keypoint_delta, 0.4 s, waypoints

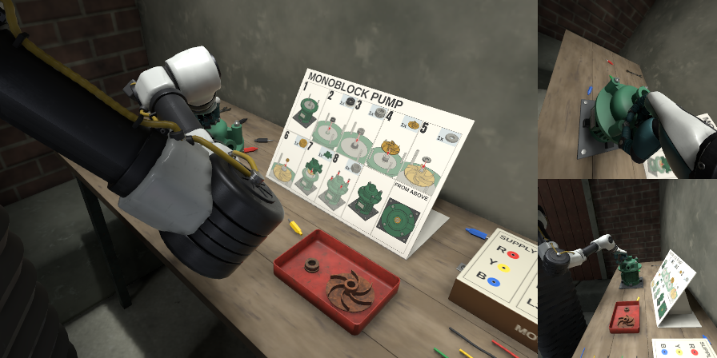R -154 398 718, 0 100 8, -20 -8 98, 2, tips 18 34 105, 19 58 108, 6 44 70, -10 40 62, -21 39 56. Base. Camera 592, -1 57 82, 100 1 0

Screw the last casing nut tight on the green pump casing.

R499500497486500510516501494t500507497i501489495m500500495r500501496l500501496 B500500499
